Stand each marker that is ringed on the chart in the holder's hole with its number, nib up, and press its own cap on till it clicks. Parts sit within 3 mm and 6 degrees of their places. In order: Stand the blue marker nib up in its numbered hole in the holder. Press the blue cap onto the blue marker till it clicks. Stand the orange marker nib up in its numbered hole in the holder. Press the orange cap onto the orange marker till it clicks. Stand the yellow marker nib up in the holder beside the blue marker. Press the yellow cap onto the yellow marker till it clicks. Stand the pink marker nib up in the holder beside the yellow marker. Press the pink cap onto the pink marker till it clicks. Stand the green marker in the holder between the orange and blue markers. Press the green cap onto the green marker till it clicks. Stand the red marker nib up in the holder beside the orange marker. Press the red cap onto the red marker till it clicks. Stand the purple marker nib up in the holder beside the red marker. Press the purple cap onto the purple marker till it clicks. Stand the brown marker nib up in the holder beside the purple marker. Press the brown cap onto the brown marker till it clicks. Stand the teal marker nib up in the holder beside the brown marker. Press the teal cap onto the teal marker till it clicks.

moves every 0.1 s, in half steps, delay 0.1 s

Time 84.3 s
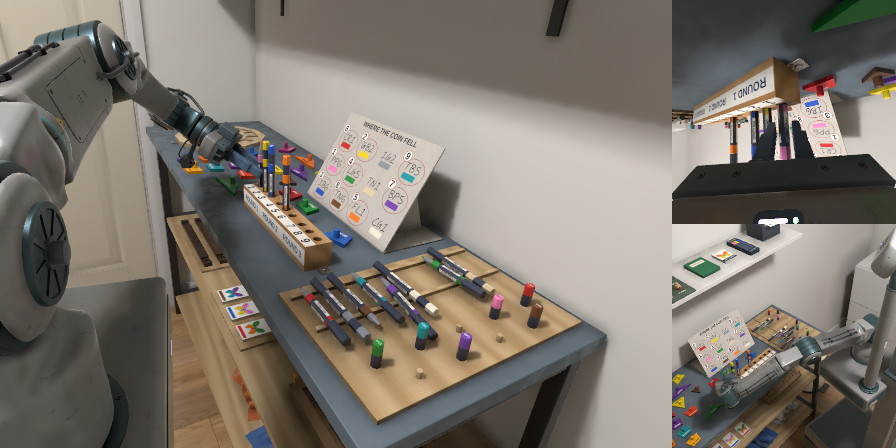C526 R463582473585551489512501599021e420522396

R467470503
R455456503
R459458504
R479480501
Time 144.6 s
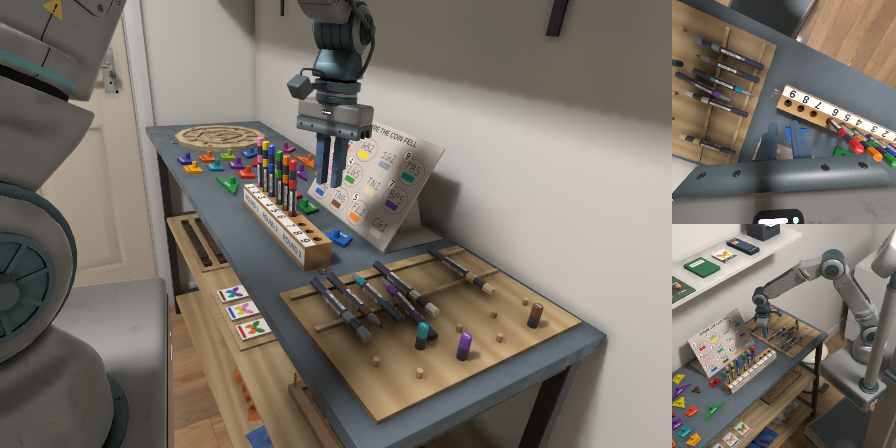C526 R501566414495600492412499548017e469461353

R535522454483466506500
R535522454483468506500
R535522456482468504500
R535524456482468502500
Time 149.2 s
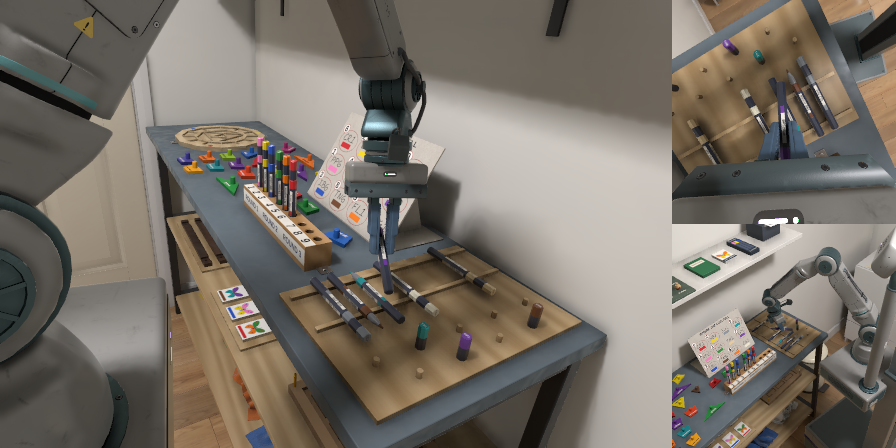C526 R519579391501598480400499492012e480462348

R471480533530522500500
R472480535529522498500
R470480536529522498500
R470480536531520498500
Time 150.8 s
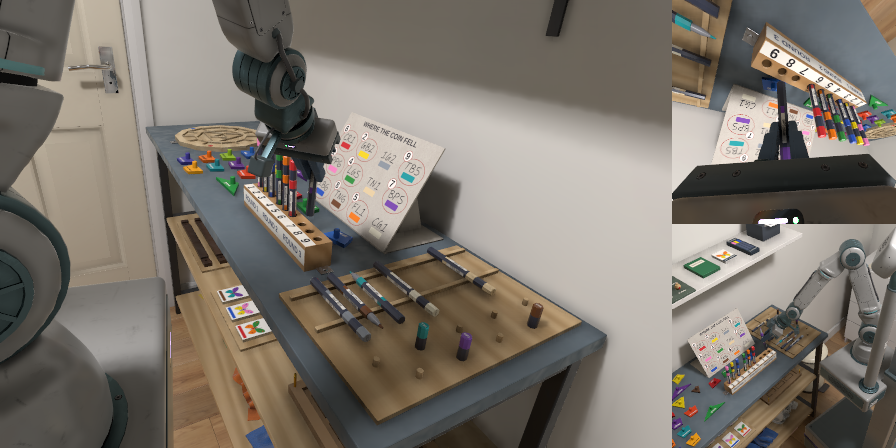C526 R492564425525572565407499537012e465452337

R481520519514500493500
R489518510508502497500
R493512505
R497504503502500499500
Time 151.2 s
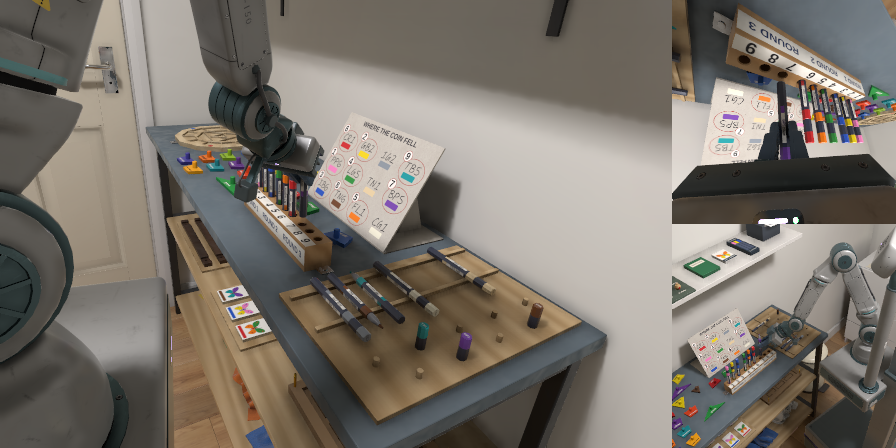C526 R489568429529564571408500538012e467454343

hold
hold
R501508502e513506506
R501516502
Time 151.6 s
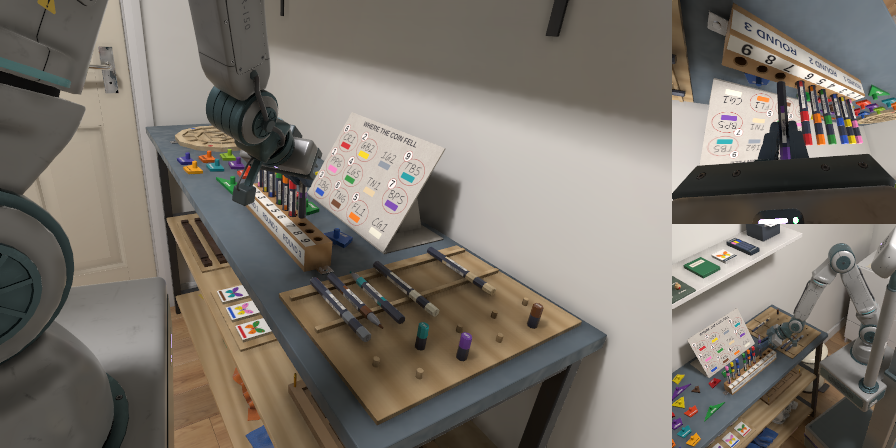C526 R489569429529564571408500538012e468455343

R503516501
R500512500
R500512500
R500514500
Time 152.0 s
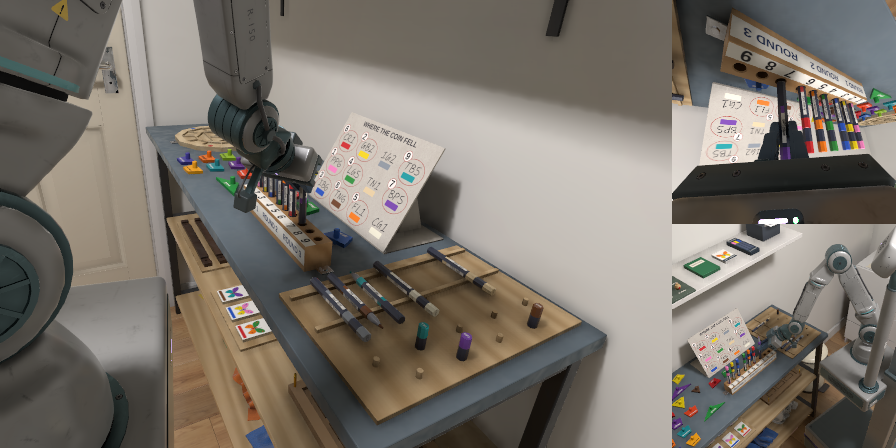C526 R489572429529564571408500538012e471457346

R500520500
R498528501
R498532501
R500532500
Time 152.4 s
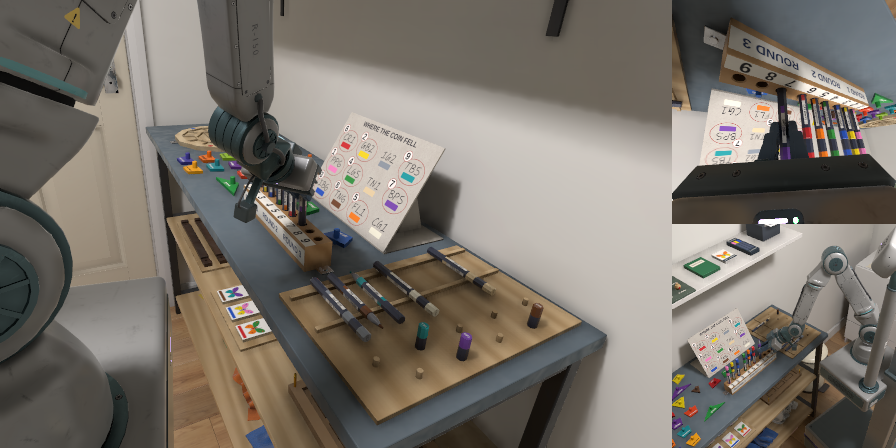C526 R489577429529564571408500538012e474460350

R500524500
R500516500
R500508500
hold
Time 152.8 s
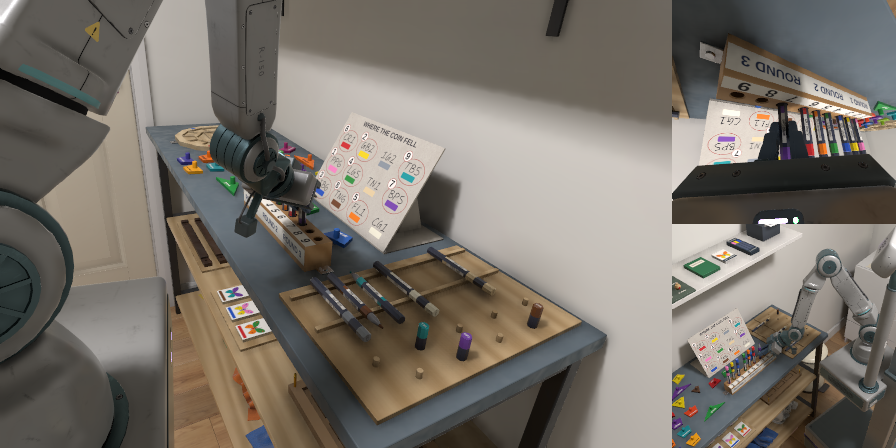C526 R489582429529564571408500538012e476463353

hold
hold
R499500498500498500510
R500500500500498500509
R500500500500500500500
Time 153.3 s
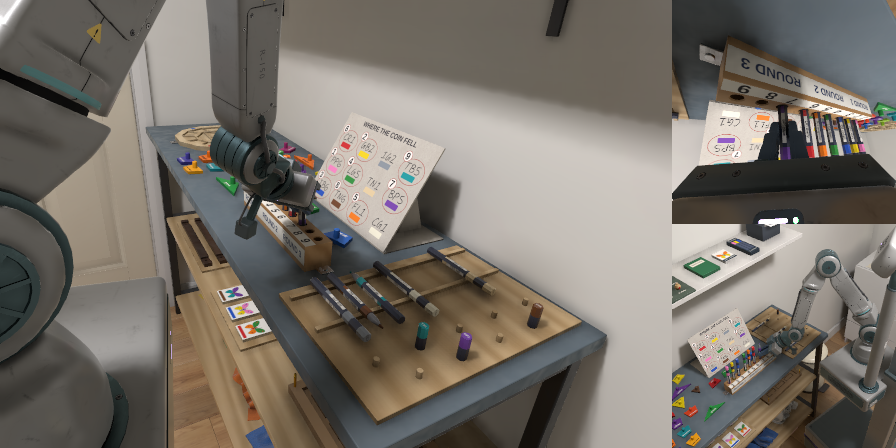C526 R489582429529564571407500538022e476463353

hold
R498494494
R495482485
R489466474
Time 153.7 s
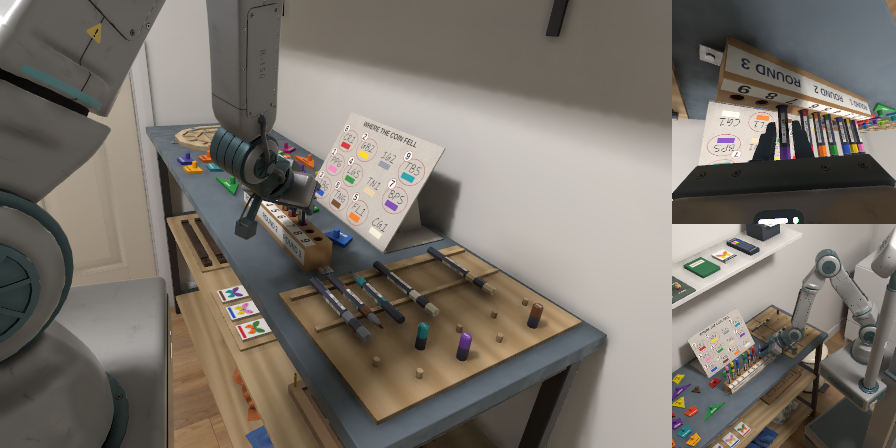C526 R489581429529564571407500538021e475462351

R485450463
R486456465
R493478481
hold
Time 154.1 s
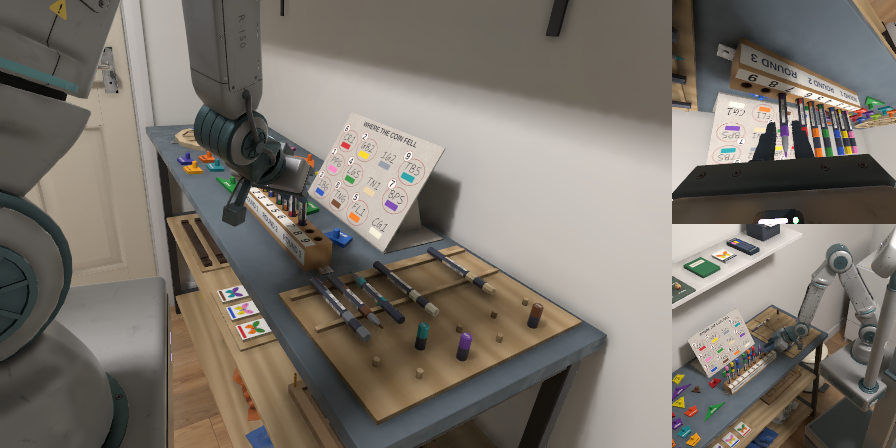C526 R486572422529564571407500538021e469455343

hold
hold
R516500484496502501505
R535504467492506503500
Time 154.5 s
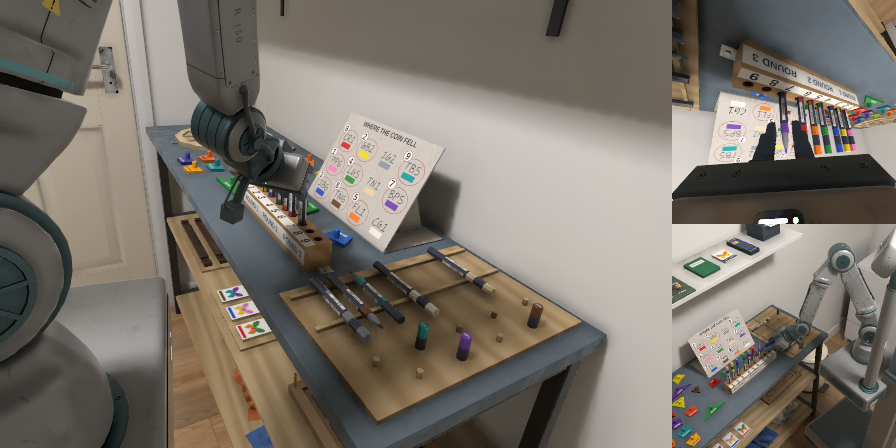C526 R486572422529564571407500538022e469455342

R555508445486512507500
R567510432479520512500
R574510427475522513500
R573512425474522516500
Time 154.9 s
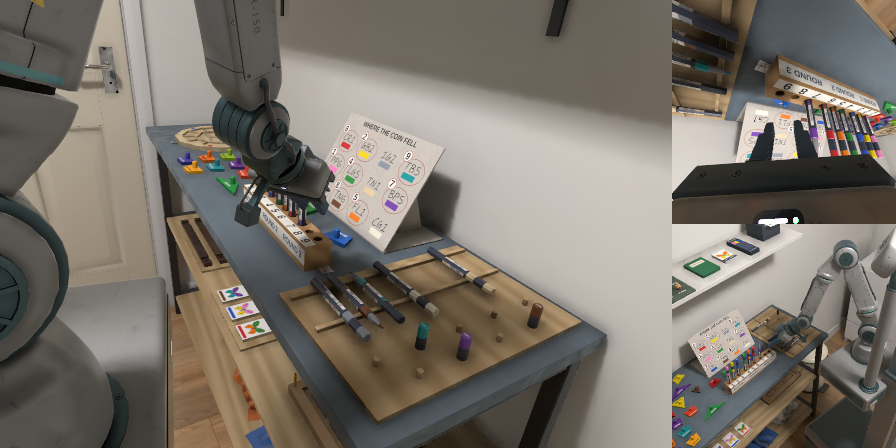C526 R498574409532574559412499548026e469452335

R571512424474522516500
R571510424476522517500
R569510425477522519500
R571510424477524519500
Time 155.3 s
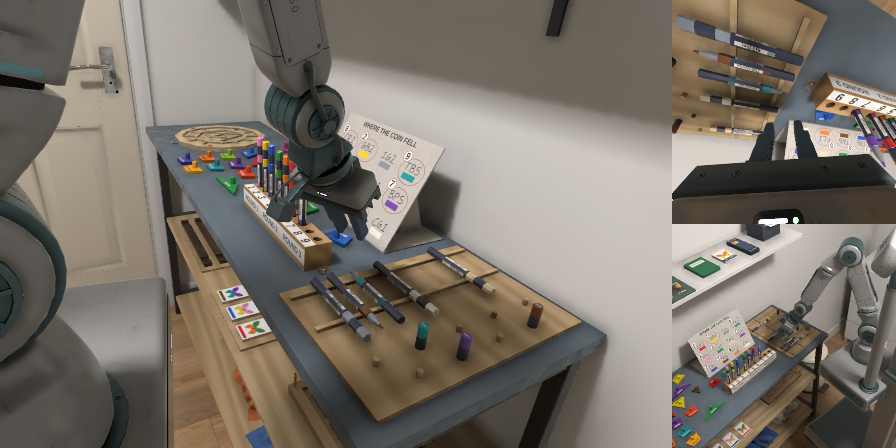C526 R514577393529587539421499561026e470451331

R567510426477522519500
R567510426478522521500
R569510425480522522500
R569510425480522522500
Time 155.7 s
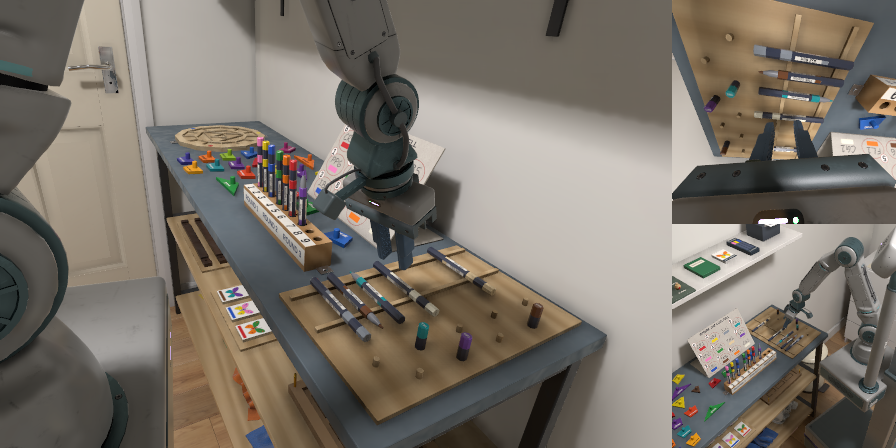C526 R529579377520596520432498574026e474453334

R567510426480522522500
R562512429483522523500
R550524442486518520500
R535536460488514515500e547536526
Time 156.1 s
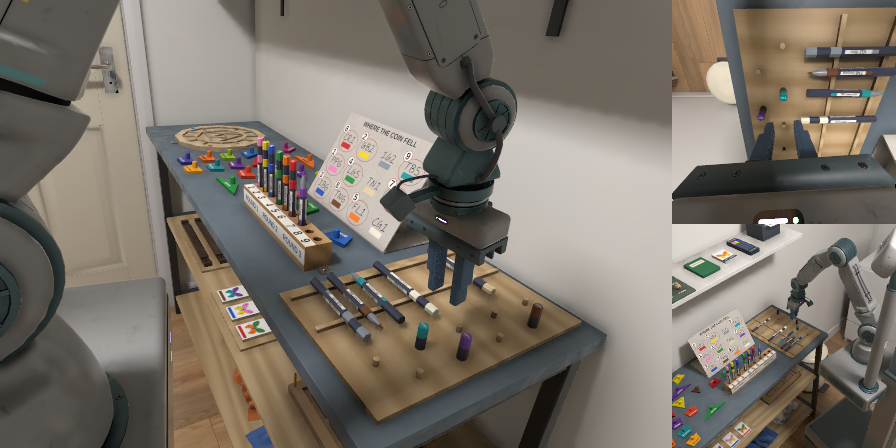C526 R542581362505600506446498584026e485459337

R519534481493508509500e534528524
R506526494e520518514
R501514497
R500506500
